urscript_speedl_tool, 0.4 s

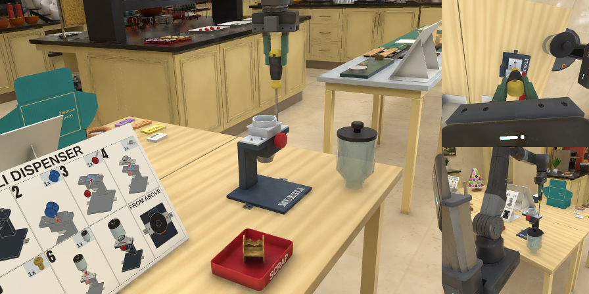R 130 209 1140, 0 100 0, 92 0 -39, 31. Base. Camera 1325, -2 36 93, 100 6 0

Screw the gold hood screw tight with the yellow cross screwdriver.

speedl(in_tool([0.000, 0.000, 0.000, 0.01, 0.00, 0.75]), a=5)
rq_move(254)
set_base([0.000, 0.000, 0.000])
